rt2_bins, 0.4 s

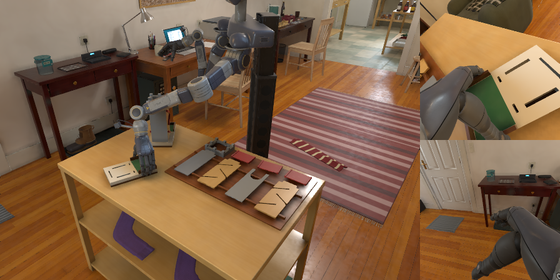R 438 -242 321, 58 36 -73, 64 -76 13, 96, tips 15 -12 123, 21 106 124, 4 106 125, -13 107 122, -28 104 102. L 579 498 27, 20 -3 -98, 35 -93 10, 96, tips 17 22 118, 20 -115 118, 3 -114 121, -13 -114 117, -28 -115 94. Base. Camera 400 1705 839, -10 -86 -50, -99 12 0

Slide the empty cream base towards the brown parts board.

0 128 128 128 128 128 128 0 128 128 128 128 128 128 128 128 128 128 128 128 128 128 128 128 147 128 129 129 80 0 127 128 128 128 128 128 128 128 128 128 128 128 128 128 128 128 128 128
